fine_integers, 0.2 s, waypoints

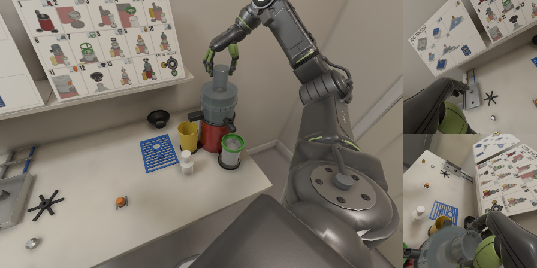R 457 -452 350, 0 0 -100, 63 78 0, 49, tips 15 14 124, 21 78 125, 4 79 126, -13 71 122, -27 74 109. L 414 193 423, 0 0 -100, -100 1 0, 96, tips 15 12 123, 21 -106 124, 4 -106 125, -13 -107 122, -28 -104 102. Base. Head -40 46. Camera 84 -53 603, 53 -45 -72, -64 -77 0
45679,-45198,35021,-10514,-29602,22,4905,1490,1407,12420,2088,7772,12549,394,7850,12601,-1257,7149,12200,-2750,7399,10899,41398,19298,42308,-22149,22261,21,9600,1505,1198,12309,2109,-10566,12424,400,-10620,12530,-1253,-10688,12155,-2814,-10438,10222,0,0,0,-6979,7981

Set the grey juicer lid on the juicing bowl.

45645,-45190,34866,-11235,-29344,-6,3513,1573,3113,12229,2029,6754,12406,429,7135,12460,-1259,7144,12203,-2743,7385,10898,41387,19312,42307,-22240,22210,22,9600,1505,1197,12309,2109,-10566,12424,400,-10620,12530,-1253,-10688,12155,-2814,-10438,10222,-5,-30,-2,-6903,7889
